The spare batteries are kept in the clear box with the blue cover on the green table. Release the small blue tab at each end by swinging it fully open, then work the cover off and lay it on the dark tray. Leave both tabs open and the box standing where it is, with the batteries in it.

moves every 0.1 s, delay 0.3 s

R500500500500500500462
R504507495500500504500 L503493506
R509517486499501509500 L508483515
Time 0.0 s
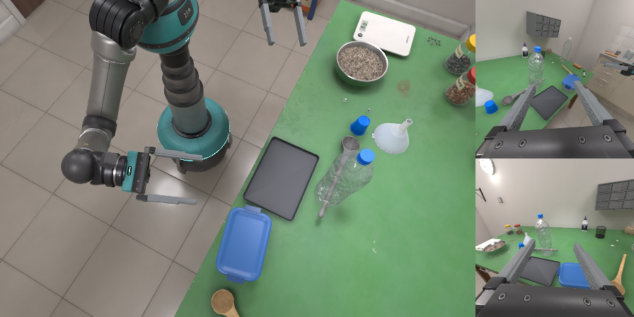C567 R483649300599513492490520403080e406687352 L533642386517529406408471475080e532666497

R515527477498501514500 L510479519
R519535471498502516500 L508481517
R521540467498502517500 L505488510
R522540467498502518500
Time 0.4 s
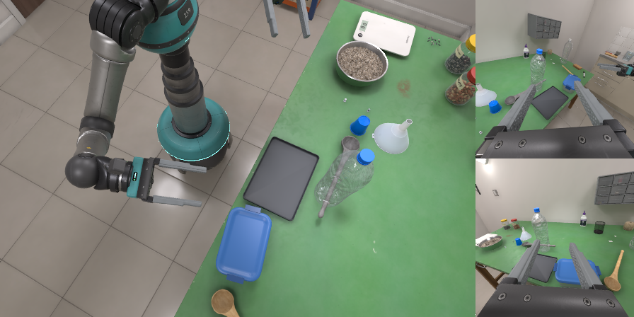C567 R486654296597522491487518402056e406685350 L535638391517529406408471475080e532662500

R522541467498502518500
R521541467497502518500
R520542468497502518500
R518544470498502518500e528483480
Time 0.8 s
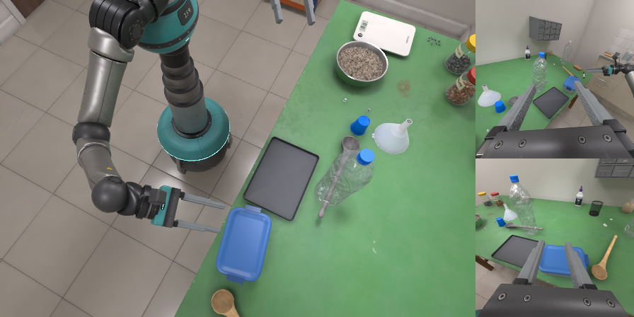C567 R495671282588546488481511402042e407676340 L537633394517529406408471475080e532657504

R514543476498502517500
R510539482497502516500
R506532488497501514500
R504524492498501512500
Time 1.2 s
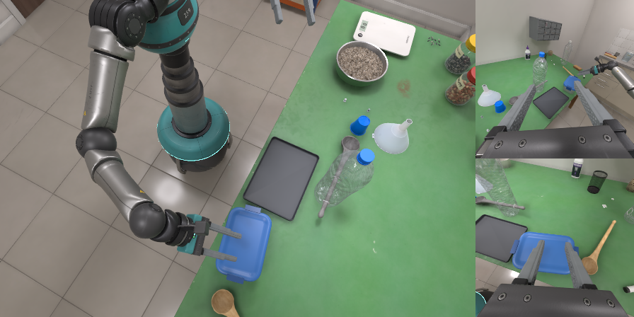C567 R503690268572567484477502403042e417667329 L537634394517529406408471475080e532658504

R502514495499501508500
R501506498
R501502500500500501500
hold
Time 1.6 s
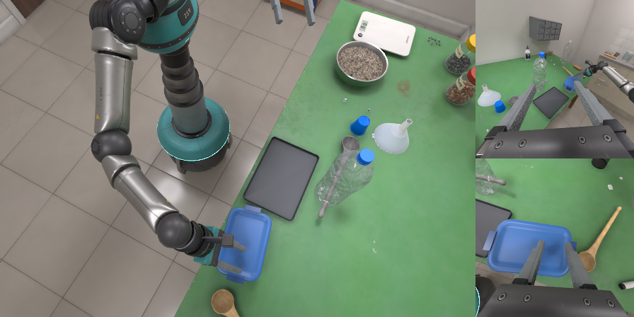C567 R505702263557580481476494403042e427665326 L537634394517529406408471475080e532658504

hold
R500503499500501500500
R499510498500502500500
R499512498500502500500
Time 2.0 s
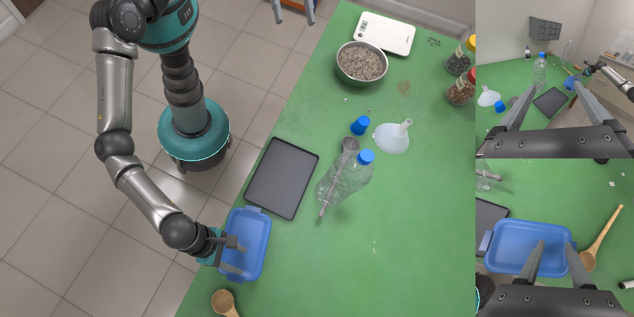C567 R506703263556581481476493403042e429664326 L537634394517529406408471475080e532658504

R500508498
R500505499
R500506500
R500508500
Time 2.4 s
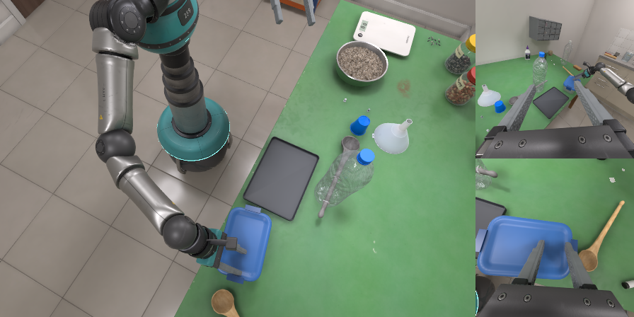C567 R505707262555581480474494404042e429665326 L537634394517529406408471475080e532658504

R500510500
R500512500 L501500499
R500514500
hold
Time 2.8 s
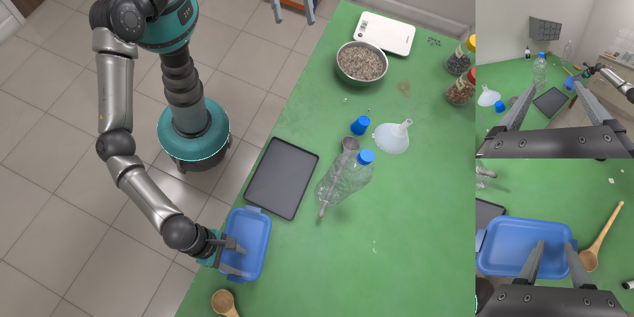C567 R506707262556580479474493404042e430666326 L536633395517529406408471475080e532658504

R500515501500501502500
hold
hold
R500516499501500502504
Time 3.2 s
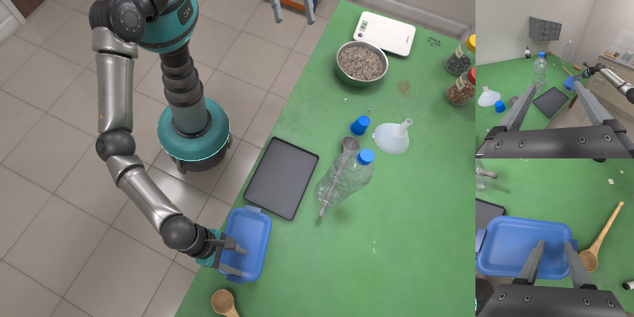C567 R506707262557580479474493404042e430666327 L536633395517529406408471475080e532658504

R499517499501500502509
R499518498
R498519497500500504509
R498519496
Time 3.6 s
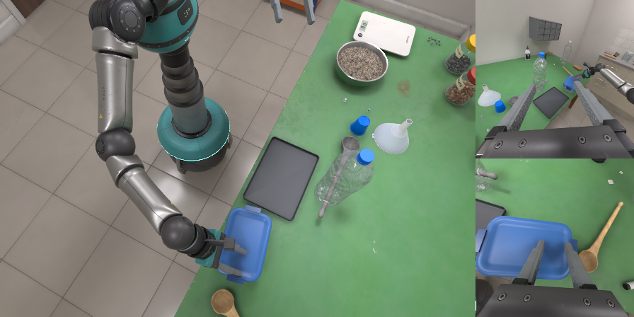C567 R505707261557579479473494404045e429666327 L536633395517528406408471475080e532658504

R496519494499501504508
hold
R496519497499501504500
hold
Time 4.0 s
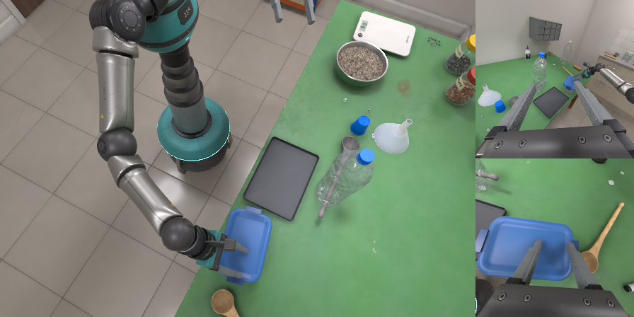C567 R506707262558579480474495404053e430666326 L536633395517528406408471475080e532658504

hold
R496519497499501504506
R496520497
hold
R496521498499500505500
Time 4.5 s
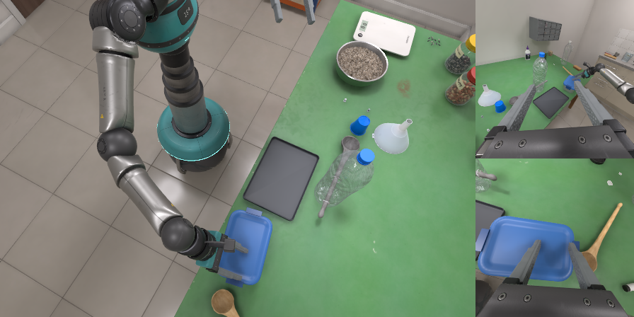C567 R506707261558579479474494404057e430666327 L536633395517528406408471475080e532658504

hold
hold
R498508500499500503500
R499497499499500501460
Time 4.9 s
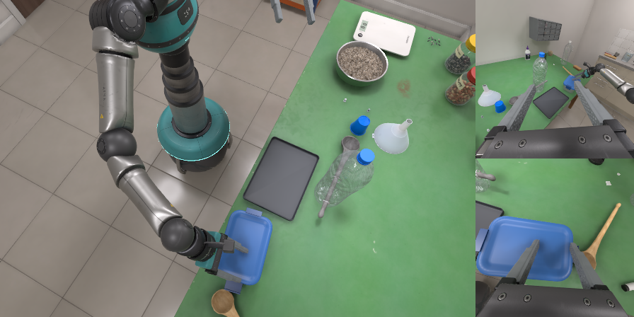C567 R506707260558578478473493404063e430666327 L536633395517528406408471475080e532658504

R496494493498500500460
R493493485495501500460
R489495478494501500460
R487497474493501500468
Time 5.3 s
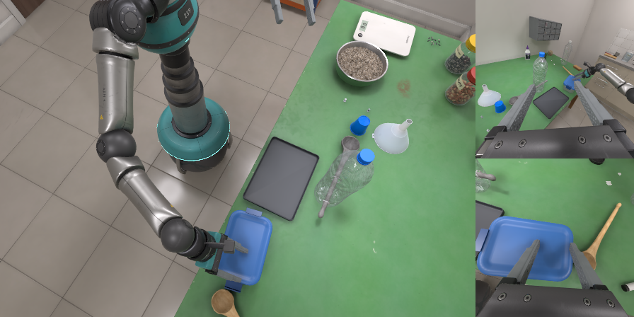C567 R506707260558579479473494404057e430666326 L537634394517529406408471475080e532658504

R488499475494501500500
R491500478494500500500
R494502483495500500500
R496503488496501500500
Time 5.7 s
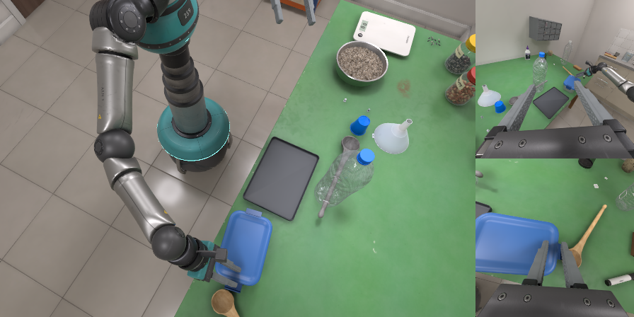C567 R501704252558576472472486405021e430663325 L537633394517529406408471475080e533658504

hold
R500501498
hold
R500500500
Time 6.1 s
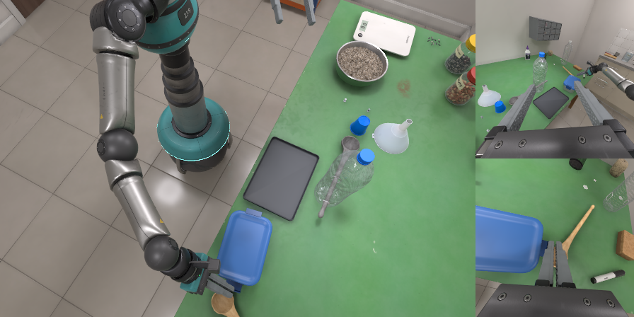C567 R498705244558574466472480406004e433662324 L537633394517529406408471475080e532658504

R500499502500500500538
R504495512503500500500e494504503
R509491524506500500500e490506504
R512491535508500500500
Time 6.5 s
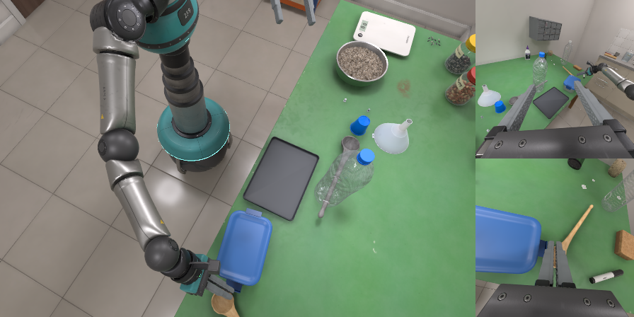C567 R498705243558574466471479406004e433662324 L537633394517529406408471475080e532658504

R514494541508500500500
R515498543508500500500
R515500544509500500500
R515503544509500500500e495510506
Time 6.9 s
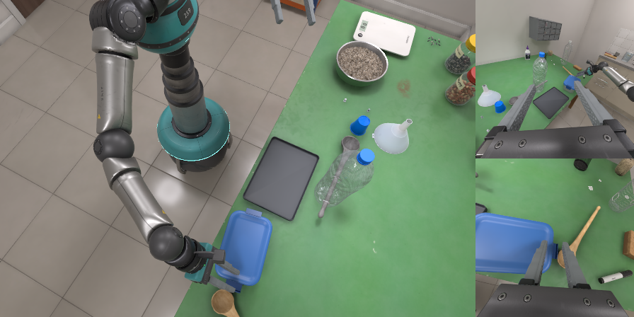C567 R502702253558576471471486405035e428664326 L537633394517529406408471475080e532658504

R515505542509500500500
R513507536508500499500
R510506527507500499500
R505504515
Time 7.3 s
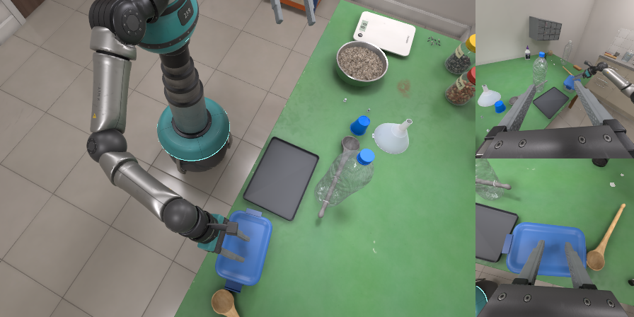C567 R508702272557579480471497404042e424667328 L537633394517529406408471475080e532658504

R502501505
hold
hold
R500504501
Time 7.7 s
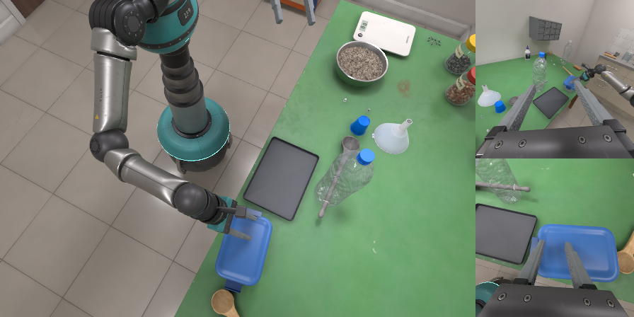C567 R512704284558580487470506405042e423670330 L537633394517529406408471475080e533658504

R500508502
R500508501
R500506500501500500500
R500505500
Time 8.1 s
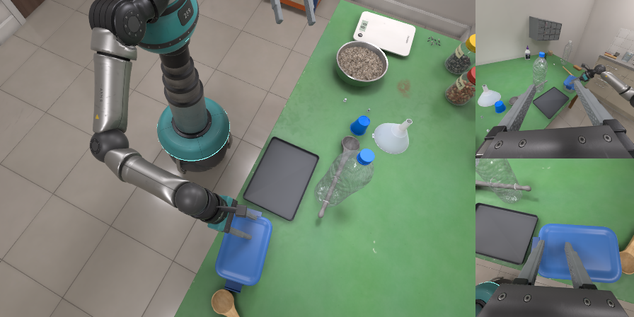C567 R513705284558580487470506405042e423670330 L537633394517529406408471475080e532658504

R500505500
R500507500501500500500
R500509500
R500511500502500501500
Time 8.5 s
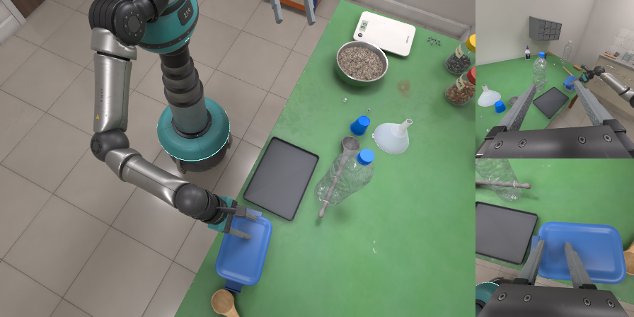C567 R513707284558580488471507405042e423671330 L537633395517529406408471475080e532658504

R500512500
hold
R500513500502500501500
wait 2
R501514501502499502505
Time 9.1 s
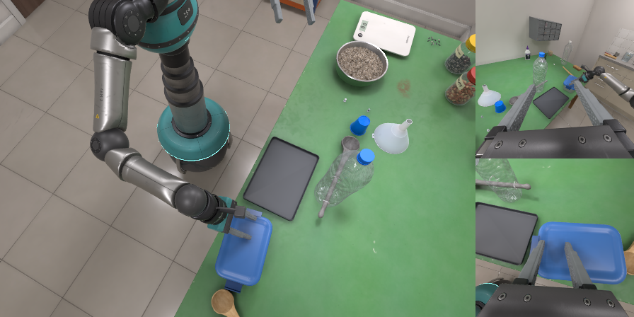C567 R513707284559580488471507405041e423671330 L536633395517529406408471475080e532658504

R501516502502499502510
R501518503503500501500
R500520504503500502507
hold
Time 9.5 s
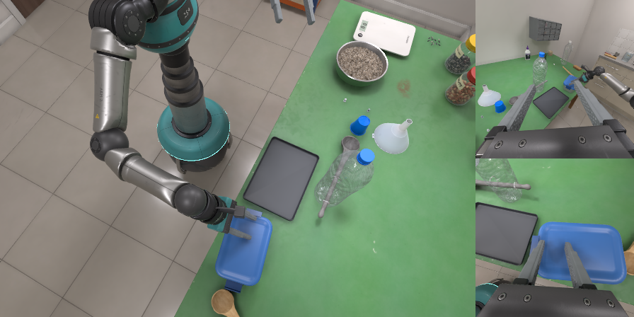C567 R513707284559580488471507405043e423671330 L536633395517529406408471475080e532658504

R499519503504500503504
hold
R499519503
hold
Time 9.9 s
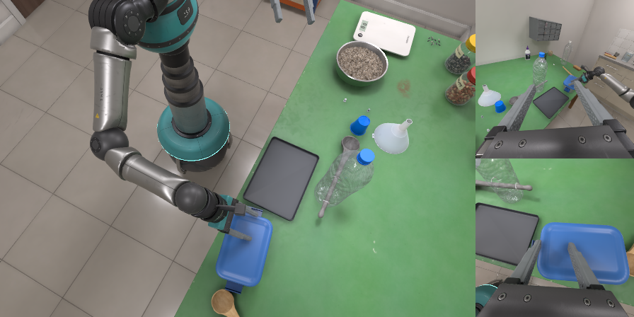C567 R513707285560579487471506405056e423672331 L536633395517528406408471475080e532658504

R499519503505500502500
hold
hold
R500514506504500502500
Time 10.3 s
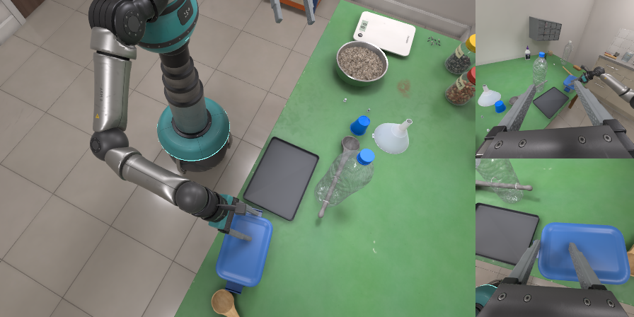C567 R513707285560579487471506405059e423672331 L536633395517529406408471475080e532658504

R502509509502500501500
R503501511
R503495512501500501460e500502502
R503494509495500503460
